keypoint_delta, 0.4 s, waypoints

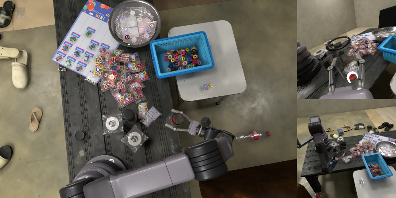R 82 802 84, -90 17 40, 40 0 91, 46. Camera 969, -1 98 20, 100 1 0

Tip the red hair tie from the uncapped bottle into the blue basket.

R509467560520479572546474545
